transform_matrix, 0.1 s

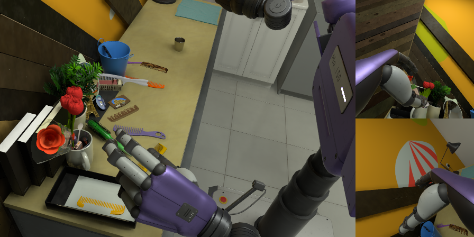R 697 -198 448, 97 23 -12, 24 -96 11, 168, tips 26 -18 216, 37 182 218, 7 183 219, -22 184 213, -49 181 180. L 657 369 242, 75 -64 -18, -55 -45 -70, 106, tips 26 -10 218, 41 -141 219, 11 -144 219, -17 -70 116, -37 -68 105. Camera 531 835 836, 6 -71 -70, -97 -21 14
right matrix: 0.088 0.245 0.966 0.697 0.133 -0.963 0.232 -0.198 0.987 0.108 -0.117 0.448; gripper: 0.168; thumb: 0.026 -0.018 0.216; index: 0.037 0.182 0.218; middle: 0.007 0.183 0.219; ring: -0.022 0.184 0.213; little: -0.049 0.181 0.180
left matrix: -0.372 -0.549 0.749 0.657 -0.624 -0.449 -0.639 0.369 0.687 -0.705 -0.176 0.242; gripper: 0.106; thumb: 0.026 -0.010 0.218; index: 0.041 -0.141 0.219; middle: 0.011 -0.144 0.219; ring: -0.017 -0.070 0.116; little: -0.037 -0.068 0.105

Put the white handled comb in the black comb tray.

right matrix: 0.087 0.247 0.965 0.697 0.135 -0.963 0.234 -0.198 0.987 0.110 -0.117 0.448
left matrix: -0.428 -0.573 0.699 0.661 -0.691 -0.291 -0.662 0.327 0.583 -0.766 -0.272 0.233; gripper: 0.087; thumb: 0.026 -0.021 0.218; index: 0.041 -0.129 0.219; middle: 0.011 -0.132 0.219
